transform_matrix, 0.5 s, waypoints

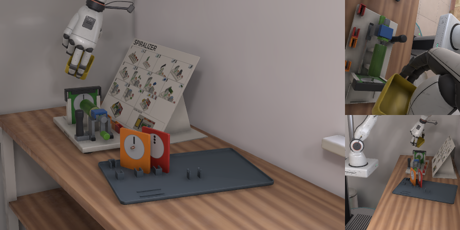R 543 321 1070, -9 62 -78, -52 -69 -50, 92, tips 22 9 177, 34 122 178, 9 122 178, -14 61 79, -31 59 72. Base. Camera 9 -1522 1450, 42 86 -29, 90 -43 2
matrix: 0.850 -0.520 -0.085 0.543 -0.362 -0.694 0.623 0.321 -0.383 -0.498 -0.778 1.070; gripper: 0.092; thumb: 0.022 0.009 0.177; index: 0.034 0.122 0.178; middle: 0.009 0.122 0.178; ring: -0.014 0.061 0.079; little: -0.031 0.059 0.072
base: 0.000 0.000 0.000

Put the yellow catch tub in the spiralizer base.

matrix: 0.654 -0.756 -0.010 0.528 -0.659 -0.577 0.483 0.363 -0.371 -0.310 -0.875 1.065; gripper: 0.077; thumb: 0.021 0.021 0.177; index: 0.034 0.117 0.178; middle: 0.009 0.114 0.177; ring: -0.014 0.062 0.079; little: -0.030 0.059 0.072
